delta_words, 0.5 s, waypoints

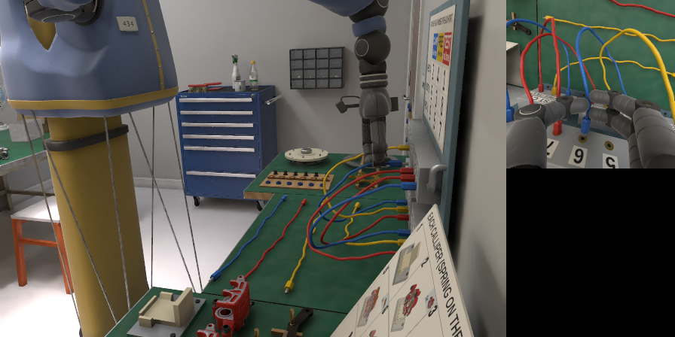R 271 280 911, 4 99 -14, 18 13 97, 0, tips 0 -14 158, 15 7 160, -15 8 160. Base. Camera 499, -1 29 96, 100 5 0

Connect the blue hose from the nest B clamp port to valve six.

R right 9 near 4 tipaway 0t500505497i500497498m500496498
